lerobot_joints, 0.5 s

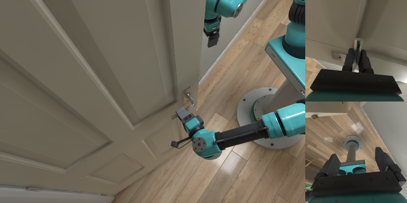R joints -19 20 99 -20 69 28, 569 -203 1143, 0 0 -100, 0 -100 0, 94. L joints -3 57 59 69 66 -19, 792 31 1022, 18 -97 -14, 7 -13 99, 17. Camera 907 357 1907, -2 -43 -90, -92 35 -14
{"right_j1.pos": -18.8, "right_j2.pos": 20.4, "right_j3.pos": 98.7, "right_j4.pos": -20.4, "right_j5.pos": 68.8, "right_j6.pos": 27.6, "right_grip.pos": 100, "left_j1.pos": -2.7, "left_j2.pos": 56.9, "left_j3.pos": 58.7, "left_j4.pos": 69.4, "left_j5.pos": 66.3, "left_j6.pos": -19.0, "left_grip.pos": 19}

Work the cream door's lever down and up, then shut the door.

{"right_j1.pos": -18.8, "right_j2.pos": 20.5, "right_j3.pos": 98.7, "right_j4.pos": -20.4, "right_j5.pos": 68.8, "right_j6.pos": 27.6, "right_grip.pos": 100, "left_j1.pos": -6.8, "left_j2.pos": 59.4, "left_j3.pos": 58.9, "left_j4.pos": 74.6, "left_j5.pos": 57.3, "left_j6.pos": -14.4, "left_grip.pos": 0}
